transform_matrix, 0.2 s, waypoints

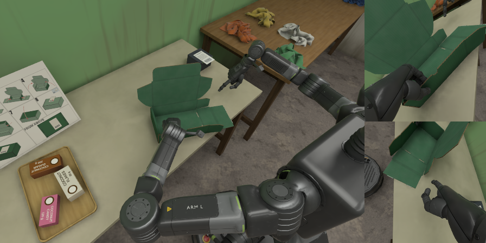R 552 -240 883, -15 -30 -94, 42 84 -34, 0, tips 39 84 86, 27 143 97, 5 40 64, -10 38 58, -21 38 54. L 487 197 836, 7 -6 -100, -84 53 -9, 0, tips 15 -40 125, 21 -57 126, 4 -53 125, -13 -51 122, -28 -53 110. Base. Camera 62 534 1644, 46 -40 -79, -55 -83 10
right matrix: -0.897 0.416 -0.152 0.552 0.443 0.843 -0.305 -0.240 0.002 -0.341 -0.940 0.883; gripper: 0.000; thumb: 0.039 0.084 0.086; index: 0.027 0.143 0.097; middle: 0.005 0.040 0.064; ring: -0.010 0.038 0.058; little: -0.021 0.038 0.054
left matrix: -0.535 -0.841 0.075 0.487 -0.845 0.532 -0.056 0.197 0.007 -0.093 -0.996 0.836; gripper: 0.000; thumb: 0.015 -0.040 0.125; index: 0.021 -0.057 0.126; middle: 0.004 -0.053 0.125; ring: -0.013 -0.051 0.122; little: -0.028 -0.053 0.110
base: 0.000 0.000 0.000

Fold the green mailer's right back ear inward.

right matrix: -0.897 0.415 -0.152 0.552 0.442 0.843 -0.305 -0.240 0.002 -0.341 -0.940 0.884; ring: -0.010 0.037 0.059; little: -0.020 0.037 0.055
left matrix: -0.535 -0.841 0.074 0.487 -0.845 0.532 -0.055 0.198 0.007 -0.092 -0.996 0.837; thumb: 0.020 -0.077 0.104; index: 0.020 -0.038 0.116; middle: 0.005 -0.043 0.120
